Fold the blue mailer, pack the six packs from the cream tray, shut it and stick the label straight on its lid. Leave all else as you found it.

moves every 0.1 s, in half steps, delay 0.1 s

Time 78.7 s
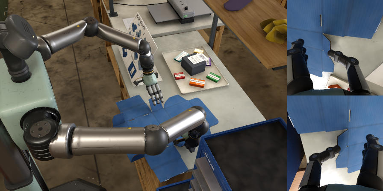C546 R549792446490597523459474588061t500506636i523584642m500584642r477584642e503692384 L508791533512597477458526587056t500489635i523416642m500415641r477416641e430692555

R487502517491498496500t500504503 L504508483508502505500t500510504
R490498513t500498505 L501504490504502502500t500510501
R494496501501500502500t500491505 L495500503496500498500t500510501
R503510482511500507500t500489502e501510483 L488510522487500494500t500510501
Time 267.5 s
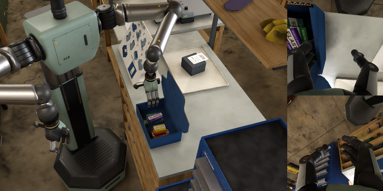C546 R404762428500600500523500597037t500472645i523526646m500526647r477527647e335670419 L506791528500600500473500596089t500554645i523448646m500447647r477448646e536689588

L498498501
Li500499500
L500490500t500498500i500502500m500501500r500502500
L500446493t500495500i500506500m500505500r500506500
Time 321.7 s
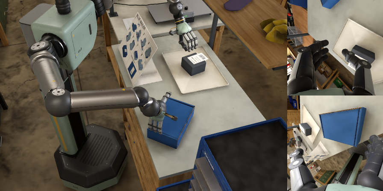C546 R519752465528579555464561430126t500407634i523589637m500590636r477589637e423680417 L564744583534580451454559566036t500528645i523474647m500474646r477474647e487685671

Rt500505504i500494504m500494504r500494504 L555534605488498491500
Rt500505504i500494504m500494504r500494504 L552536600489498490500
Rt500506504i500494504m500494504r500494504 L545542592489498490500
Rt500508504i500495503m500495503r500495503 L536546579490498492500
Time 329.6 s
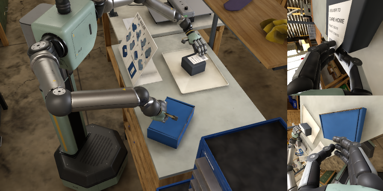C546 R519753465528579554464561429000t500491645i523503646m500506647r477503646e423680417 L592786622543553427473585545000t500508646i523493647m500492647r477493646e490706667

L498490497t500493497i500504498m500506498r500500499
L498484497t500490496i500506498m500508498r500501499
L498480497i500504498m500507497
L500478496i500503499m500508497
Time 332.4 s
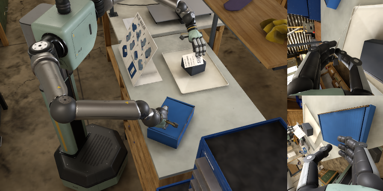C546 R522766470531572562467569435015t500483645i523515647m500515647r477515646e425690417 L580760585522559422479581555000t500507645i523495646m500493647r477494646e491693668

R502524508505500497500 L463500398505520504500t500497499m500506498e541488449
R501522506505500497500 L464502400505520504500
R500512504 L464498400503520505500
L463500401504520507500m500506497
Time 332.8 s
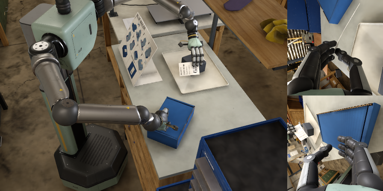C546 R523771471532569564469572438015t500483645i523515647m500515647r477515646e426694417 L572761563508562422485578560000t500507645i523495646m500493648r477493646e500691658

L463500401504520507500
L464500400503520505500
L464500400503520505500
L463500401505520504500e535494413
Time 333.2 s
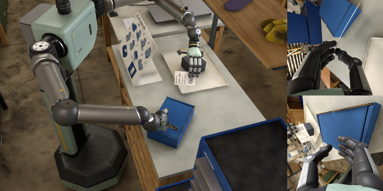C546 R523771471532569564469572438015t500483645i523515647m500515647r477515646e426694417 L565761541493564424491576564000t500507645i523495646m500493647r477493646e508691644

L463500401505520504500e531492406
L464500400503518505500e526496402
L463500401504518507500
L464500403505520504500
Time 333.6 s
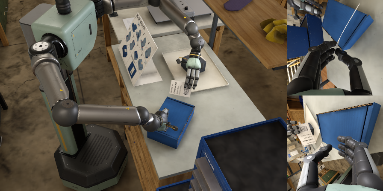C546 R523771471533569564469572438015t500483645i523515647m500515647r477515646e426694417 L558762519480566428497573568000t500507645i523495646m500493647r477493646e515689625

L464504403505520504500
L464510407503518505500
L468514426502512503500
L474516450
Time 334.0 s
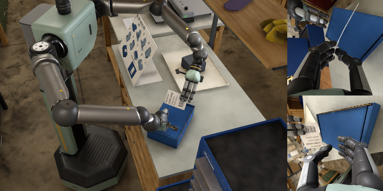C546 R523772471533569564469572438015t500483645i523515647m500515647r477515646e426694417 L550763498467567434504571570000t500507645i523495646m500493647r477493646e517690602

L477520463
L479522466
L476526465
L479526466
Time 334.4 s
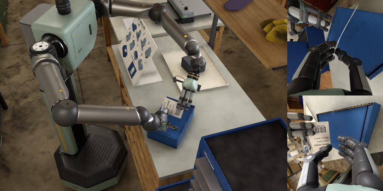C546 R523771471533569564469572438015t500483645i523515647m500515647r477515646e425694417 L546768489466567434505571570000t500507645i523495646m500493647r477493646e516694592

L486514478
hold
hold
hold
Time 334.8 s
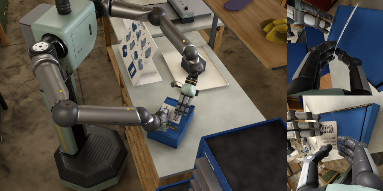C546 R523772471533569564469572438015t500483645i523515647m500515647r477515646e426694417 L544772484467567434505571570000t500507645i523495646m500493647r477493646e515697588

L498498504
hold
R499498503 L496498505
L497498507
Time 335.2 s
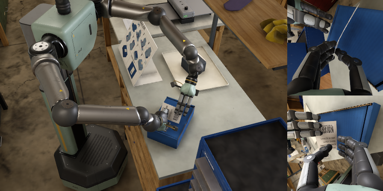C546 R523771471533569564469572438015t500483645i523515647m500515647r477515646e426694417 L544771485467567434505571570000t500507645i523495646m500493647r477493646e515697588

R499496506
hold
hold
R502502508 L498506501
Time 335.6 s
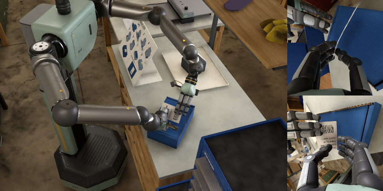C546 R523771471533569564469572438015t500483645i523515647m500515647r477515646e426694417 L544771485467567434505571570000t500507645i523495646m500493647r477493646e515697589

R504506514 L498514501
R506510517502500499500 L499518503
R505510516 L500516504
R505508516502500499500 L501514506
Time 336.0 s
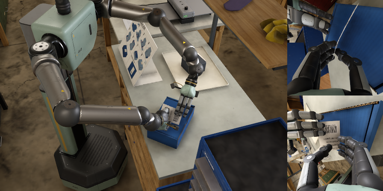C546 R524773474533569565469573439015t500483645i523515647m500515647r477515646e427695418 L544775485467567434505571570000t500507645i523495646m500493647r477493646e515698588

R506506517502500499500 L501512509
R506508517502500499500 L502510511
R505508516 L502508511
R505508516502500499500 L502508511
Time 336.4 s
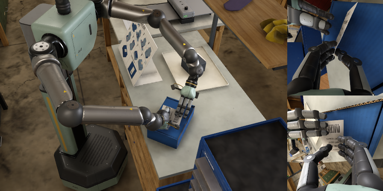C546 R526775477533568566470574439015t500483645i523515647m500515647r477515646e429697419 L545778486467567434505571570000t500507645i523495646m500493647r477493646e514700587

R505508516 L502510511
hold
R500500504
L498498504
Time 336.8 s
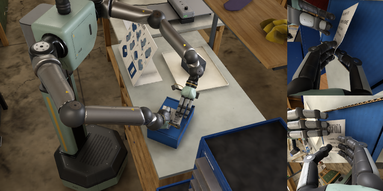C546 R527777479533567566470574440015t500483645i523515647m500515647r477515646e430699420 L546779487467567434505571570000t500507645i523495646m500493647r477493646e514701588

hold
R498498504
R499504510
R501510516
R502512518
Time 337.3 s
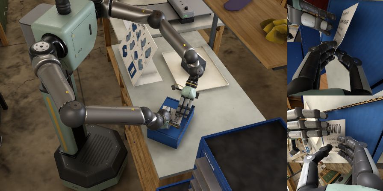C546 R527778480533567566470574440015t500483645i523515647m500515647r477515646e431699421 L546779487467567434505571570000t500507645i523495646m500493647r477493646e514701588

R501510516
R500508512
R500508507
R500508504
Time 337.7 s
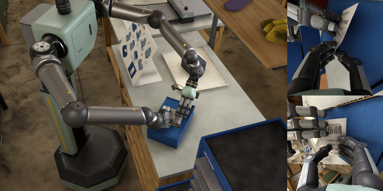C546 R528780483533567566470574440015t500483645i523515647m500515647r477515646e432701422 L546779487467567434505571570000t500507645i523495646m500493647r477493646e514701588

R498510504
hold
Rr500501501
Rr500502501
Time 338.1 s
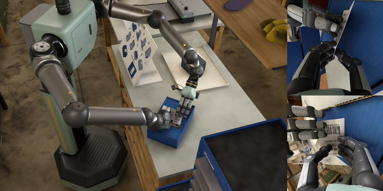C546 R528781483533567566470574440014t500483645i523515647m500515646r477514646e433702422 L546779487467567434505571570000t500507645i523495646m500493647r477493646e514701588

hold
Rr500503501 L497498502t500497499m500504499
L496496500t500499500m500501500
R498504501m500502500 L497494499t500501500i500499500m500499500
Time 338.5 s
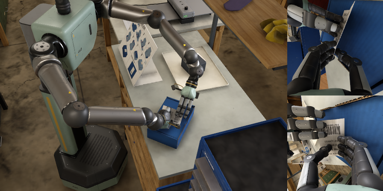C546 R528781483533567566470574440014t500483645i523515647m500514646r477514646e433702422 L546779487467567434505571570000t500507645i523495646m500493648r477493646e514701588

Rr500504501 L497492499r500499500
R497506499m500502501 L497494499t500501500i500498500r500498500
Rm500503501 L499494498t500502500i500498500m500499500
Rr500505502 L499494498t500504500i500496500m500497500r500496500
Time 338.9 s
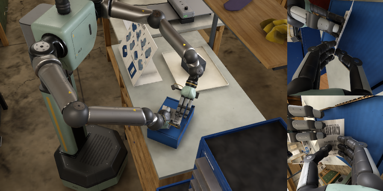C546 R528782483533567566470574440014t500483645i523515647m500514646r477514646e433702422 L545778487467567434505571570000t500509646i523494646m500492648r477492646e514701587

L499494498t500509499i500493500m500494499r500493500
Ri500501500r500506502 L499494498t500512499i500490500m500491499r500490500
L503494501t500514498i500491500m500492499r500491500
Rm500504501 L505496504t500511499m500494500
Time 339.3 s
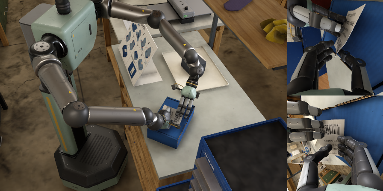C546 R528782483533567566470574440014t500483645i523515647m500514646r477514647e433702422 L546777486467567434505571570014t500517645i523486646m500486647r477484646e514701586

Rr500506501 L509496506t500508499r500498500
Rr500507501 L514496508
L515498509t500501500i500499500
Ri500501500m500504501 L516498511
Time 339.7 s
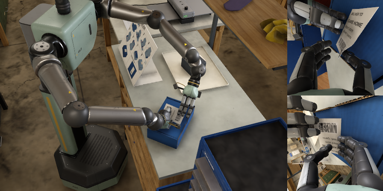C546 R528782483533567566470574440014t500483645i523515647m500515646r477514646e433702422 L549777487467567434505571570027t500526644i523482646m500482647r477481646e514700585

Rr500507502 L519498516t500498501
Ri500501500m500505501r500508502 L524496520t500497501
L525496522t500496501
Ri500501500 L524496523t500495500
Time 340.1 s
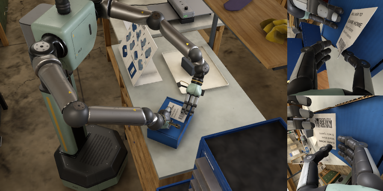C546 R528781483533567566470574440014t500483645i523515646m500515646r477514647e433702422 L554777490467567434505571570026t500525645i523482646m500481647r477481646e513701583

L520494532t500496500
Ri500500501 L516492542t500496500
Ri500500501 L516488549
Rm500504502r500508502 L510488548
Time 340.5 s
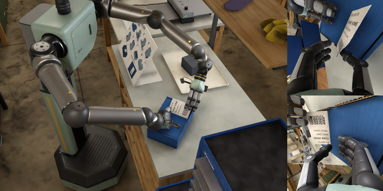C546 R528781483533567566470574440015t500483645i523516647m500515646r477515647e433702422 L558775497467567434505571570021t500520645i523482646m500481647r477481646e514700585

Ri500500499 L504492530
L499496510
hold
Rm500503500 Lt500501500
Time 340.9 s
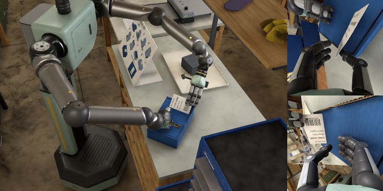C546 R528781483533567566470574440015t500483645i523515646m500516648r477515647e433702422 L560774502467567434505571570020t500519645i523482646m500481647r477481646e515699590

hold
hold
R493490500 L497492502i500503500m500503500r500502500
R487474498500504500500 L497486502i500504500m500505500r500504500
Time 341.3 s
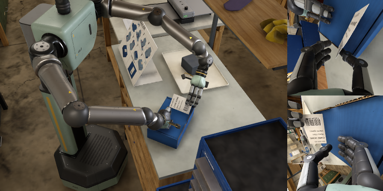C546 R528781483533567566470574440016t500483645i523516646m500516647r477516647e433702422 L560774502467567434505571570021t500520645i523482646m500481647r477481646e515699590

R478468499502520499500m500500499r500504500 L497482502i500504500
R468474501502536499500m500498499r500496498 L494480501i500504500m500505500r500504500
R461480501499544498500m500497499r500494498 L490476499i500504500m500505500r500504500
R459482502499546498500m500498500 L489472497i500504500m500505500r500504500
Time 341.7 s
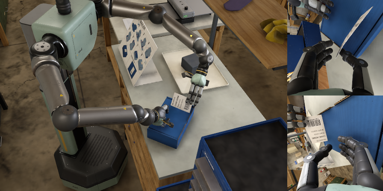C546 R523776482545567559459574447017t500483645i523516646m500517647r477520647e424701417 L559771502467567434505571570015t500520645i523486646m500487647r477485646e515696592

R459484502500548500500r500497500 L488470496i500505500m500505500r500504500e502480503
R461486501502546499500 L487470494499500498500i500505500m500505500r500504500
R461486501502546499500e463496490 L479474489494504494500i500505500m500505500r500504500
R462488502500544500500e474498492 L471478483487508487500i500505500m500504500r500504500
